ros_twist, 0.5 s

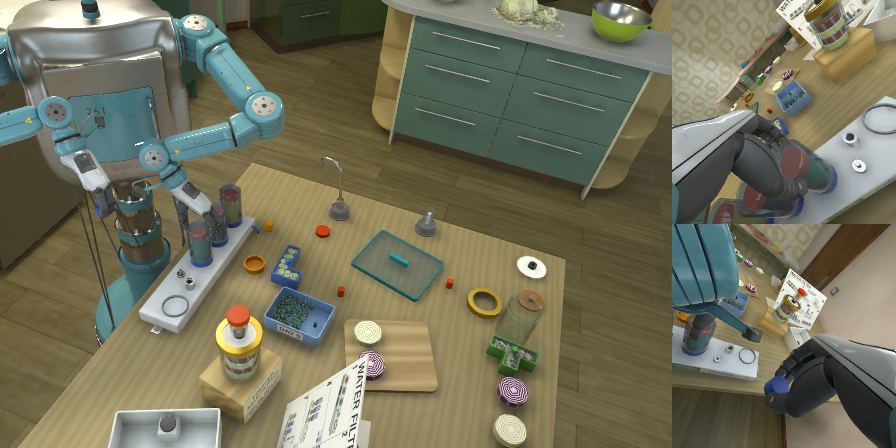R 375 -78 279, 0 0 -100, 96 28 0, 23, tips 16 25 124, 21 63 125, 4 63 125. L 391 125 154, 0 0 -100, -67 -74 0, 56, tips 15 -11 124, 21 -82 126, 4 -82 125. Base. Camera 1391 -49 1146, -63 36 -69, 42 90 9

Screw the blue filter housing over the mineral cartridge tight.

right_twist: {linear: {x: 0.000, y: 0.000, z: 0.000}, angular: {x: 0.00, y: 0.00, z: 0.00}}
right_gripper: {position: 0.007}
right_thumb: {thumb_x: 0.000, thumb_y: 0.000, thumb_z: 0.000}
right_index: {index_x: 0.000, index_y: 0.000, index_z: 0.000}
right_middle: {middle_x: 0.000, middle_y: 0.000, middle_z: 0.000}
left_twist: {linear: {x: 0.000, y: -0.002, z: -0.001}, angular: {x: -0.02, y: 0.00, z: -1.50}}
left_gripper: {position: 0.036}
left_thumb: {thumb_x: 0.004, thumb_y: -0.055, thumb_z: -0.012}
left_index: {index_x: -0.002, index_y: 0.039, index_z: -0.006}
left_middle: {middle_x: 0.000, middle_y: 0.024, middle_z: -0.005}
cmd_vel: {linear: {x: 0.000, y: 0.000}, angular: {z: 0.000}}
